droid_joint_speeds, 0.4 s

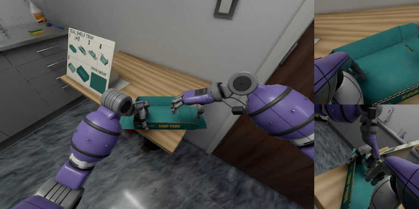R joints 69 46 -39 105 86 -67 -36, 494 -113 92, 7 16 -99, 27 95 17, 77, tips 15 1 125, 21 93 125, 4 93 125, -12 94 122. L joints 52 13 -25 108 22 -89 39, 514 44 24, -14 -31 -94, -99 1 15, 48, tips 15 -3 124, 15 -88 126, 6 -43 74, -10 -40 66. Torso joints 396. Base. Head 0 46. Camera 176 0 477, 70 0 -72, 0 -100 0

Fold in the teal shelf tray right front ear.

[-0.59, 0.26, 0.32, 0.29, 0.12, 0.63, -0.01, 0.05, 0.000, -0.014, 0.000, 0.000, 0.015, 0.000, 0.000, 0.016, 0.000, 0.000, 0.016, 0.000, 0.00, 0.00, 0.00, 0.00, 0.00, 0.00, 0.00, 0.42, 0.000, 0.004, 0.000, -0.001, -0.007, -0.001, 0.000, 0.000, 0.000, 0.000, 0.000, 0.000, 0.000, 0.000, 0.000, 0.000, 0.00, 0.00]
